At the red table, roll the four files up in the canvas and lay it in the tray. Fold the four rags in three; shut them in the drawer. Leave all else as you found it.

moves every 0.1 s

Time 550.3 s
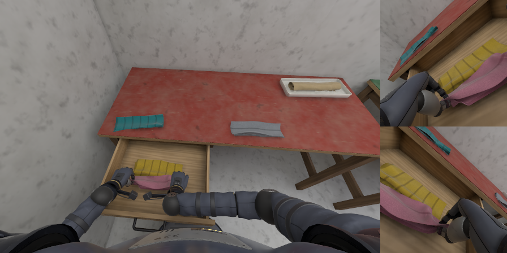C555 R483693300501600507509493599000t515536625i517551625m507545563r490543556l478542551e559627267 L427693305501600507491507401000t515464625i517448626m506455563r490457556l478458551e397615210 E500554

R499507488499500500500 L499506488e498496494
R499506488 L499506488498500500500
R499505487498500501500 L499505488
R499505487 L499505488498500501500
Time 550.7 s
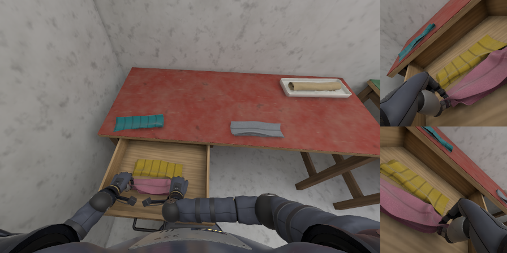C555 R483696295500600505509495599000t515536625i517551625m507545563r490543556l478542551e559628264 L427695300501600505491505401000t515464625i517448626m506455563r490457556l478458551e397613207 E500554

R500506489498500500500e499501498 L499506488
R500509492 L499509492499500500500
R500511497 L500512497
R500512500 L501512501
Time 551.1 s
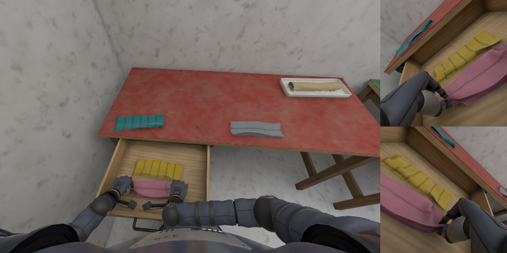C555 R483699292500600504509496599000t515536625i517551625m507545563r490543556l478542551e558629262 L427699297500600504491504400000t515464625i517448626m506455563r490457556l478458551e398613206 E500554

R500510503 L501510502
R500506503 L500506502
hold
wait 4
R501502500 L500502500
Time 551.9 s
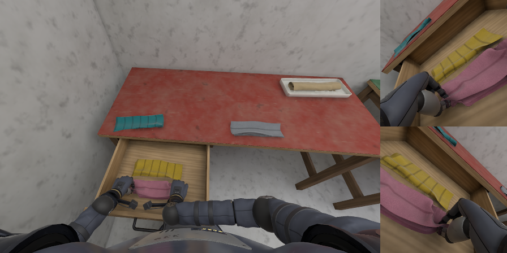C555 R483701293500600504509496599000t515536625i517551625m507545563r490543556l478542551e557629262 L427701297500600504491504400000t515464625i517448626m506455563r490457556l478458551e399614207 E500554

R502503500 L499503500
R503504499 L499503500
R503504499 L499503500
L499503500
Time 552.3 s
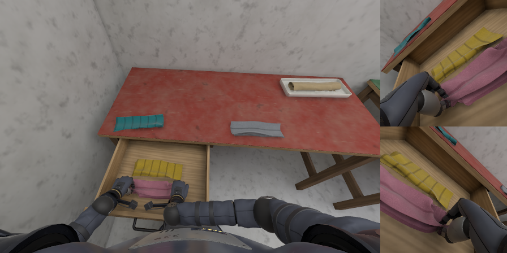C555 R483702293500600504509496599000t515536625i517551625m507545563r490543556l478542551e558629262 L426702297500600504491504400000t516464625i517448626m506455563r490457556l478458551e399615207 E500554

hold
hold
hold
hold
R500502499t503525490i504476488m500500501 L499502498t502475490i504523489m500500501l500500501
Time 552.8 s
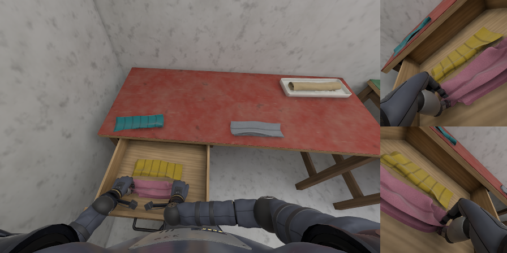C555 R483702293500600504509496599000t515536625i517551625m507545563r490543556l478542551e558629262 L426702298500600504491504400000t516464625i517448626m506455563r490457556l478458551e399615207 E500554

R500502497t501511496i501492496m500499505r500500503l501499503 L499502497t501490496i501508496m500501505r500500503l501502502
R500502496t501494499i498515501m500499509r500498504 L500501497t500506499i499489499m500501509r500503505l501502504
R500502496t500488500i498519500m500501507r500497508l501498507 L500501496t500512500i499483500m500499508r500502505l501502507
R500501497t501486500i499519499m500500506 L500501496t500513500i498483500m500500504
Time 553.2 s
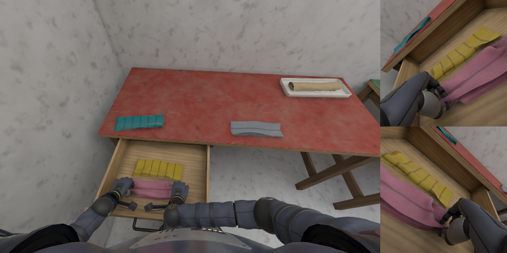C555 R484702291500600504509496599005t515532624i516561626m507544571r490541561l479540555e558629261 L426702296500600503491504400005t515468624i516440625m507456571r490459561l479461555e399614206 E500554

R499501497t500491500i499510499 L500501497t500509500m500500502r500500502
R499501496t500497500i500502500m500499503r500500502l500500502 L500501498t500503500i499494500r500500502l500500502
R499501496r500500502 L500501497m500500502r500500502
R500501496 L500500497t500499500r500500502
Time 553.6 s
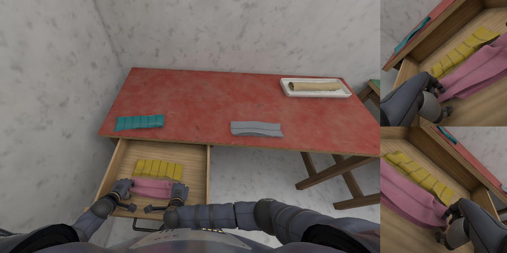C555 R483702290500600504509496599019t515524624i515570625m507544574r490540565l479539559e558629260 L426702295500600504491504400020t515476624i515428625m507456573r490459564l478461559e399614204 E500554

R500501497t500501500 L500501497i500501500m500500501r500500502
R500501498 L500501498i500503500
hold
Lr500500501
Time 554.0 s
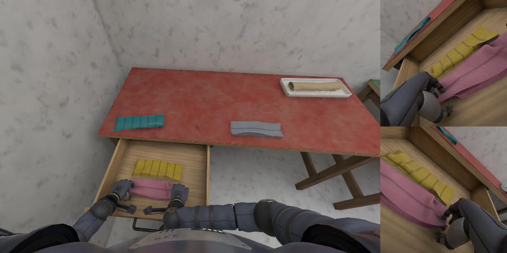C555 R483702289500600504509496599018t515524624i515570625m507544574r490540566l479539560e558630260 L426702294500600504491504400018t515476624i515430625m507456574r490459566l478461559e399613204 E500554

hold
R500500500 Li500501500
R501498499 L499498498
R503495497 L497495497
R505491496 L495491497
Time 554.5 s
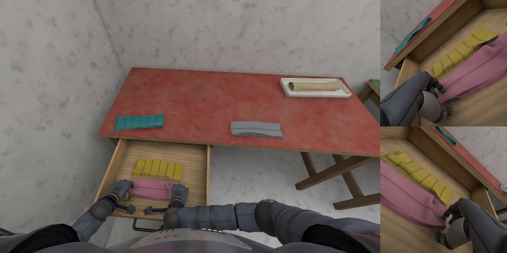C555 R484701288500600504509496599018t515524624i515570625m507544574r490540566l479539560e559630260 L425701293500600504491504400018t515476624i515430626m507456574r490460566l478461559e398612203 E500554

R506487496e509498504 L494487498
R506482499 L494482500
R505479503 L493478504
R502477509501500500500 L494476509501500500500
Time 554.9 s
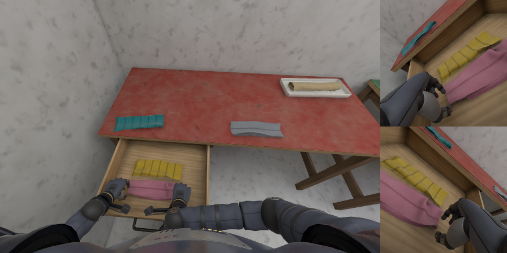C555 R486693288500600504509496599018t515524624i515570625m507544574r490540566l479539560e563629261 L422693293500600504491504400017t515476624i515430626m507456574r490460566l478461559e393608202 E500554

R498475514502500500500 L495475514502500500500
R496475517503500499500e499495513 L496475517502500500500
R496476517503500499500e497495514 L496476518503500500500
R495476518502500500500e497495513 L496476518503500500500
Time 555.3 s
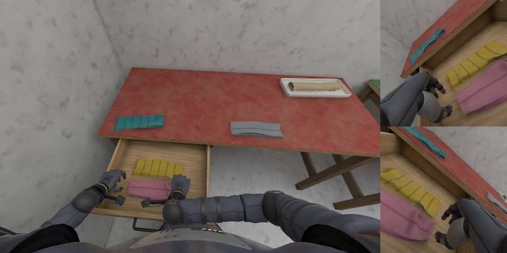C555 R485682295501600508509492599018t515524624i515570625m507544574r490540566l479539560e563627266 L420682300500600507491507401017t515476624i515430626m507456574r490460566l478461559e388604205 E500554

R495476518502500500500e497495513 L496476518502500499500
R496477520502499500500 L496478521502499500500
R497480522502499500500 L496480523502499500500
R498482525502499500500 L496482524501498500500
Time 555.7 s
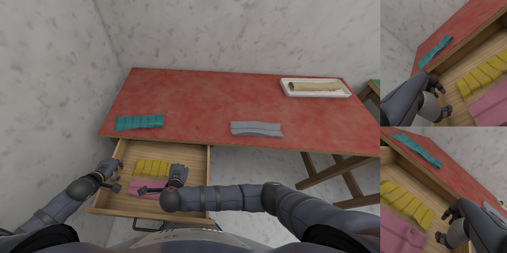C555 R483671304500599511508489599018t515524624i515570625m507544574r490540566l479539560e562625272 L419671309501599510492510401017t515476624i515430626m507456574r490460566l478461559e384603211 E500554

R498483526501498500500 L496483526501498500500
R498484526501497500500 L496484526501498500500
R499484526e500489517 L496484526501498500500e494500522
R499484526501498500500e500489518 L496484526501498500500
